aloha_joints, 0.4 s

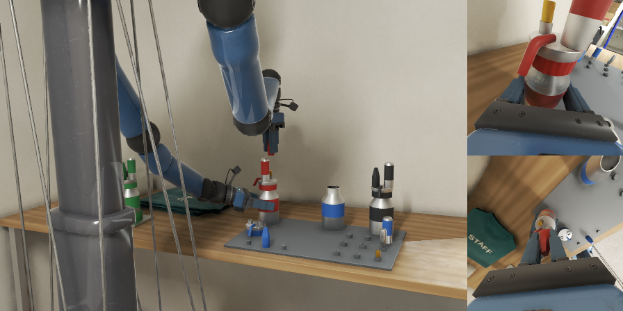R joints -18 39 75 0 -108 -134, 634 -34 1103, 9 3 -100, -46 -89 -7, 22. L joints -9 24 32 104 -44 57, 633 -23 915, 58 -77 -26, -80 -60 0, 71. Torso joints 830. Base. Camera -774 -730 1338, 85 51 -16, 51 -86 -3
[-0.155, 0.427, 0.559, 1.814, -0.768, 0.995, 0.75, -0.316, 0.673, 1.305, 0.001, -1.882, -2.346, 0.23, 0.830, 0.000, 0.000, 0.000]

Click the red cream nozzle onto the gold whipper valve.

[-0.156, 0.427, 0.560, 1.812, -0.764, 0.994, 0.64, -0.328, 0.780, 0.965, -0.003, -1.737, -2.361, 0.12, 0.830, 0.000, 0.000, 0.000]
